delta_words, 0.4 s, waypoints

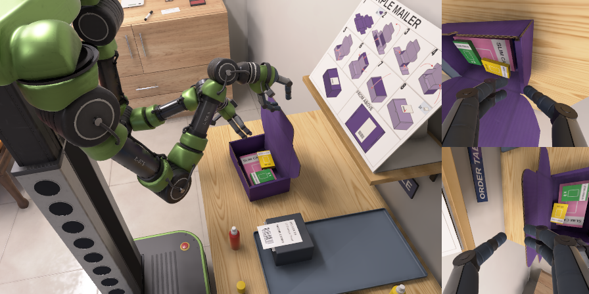R 143 636 875, 53 84 15, -81 55 -22, 28, tips 0 -23 146, 12 22 146, -12 22 146. L 30 837 968, 58 79 -22, -6 31 95, 26, tips 0 22 145, 12 -21 147, -12 -21 146. Base. Camera 945, -5 68 73, 100 8 0

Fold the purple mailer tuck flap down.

R left 4 down 23 near 2 tipnear 2 tipleft 6 close 8t500504500i500498500m500497500 L right 1 down 30 close 7t500498499i500503499m500502499 B500500500
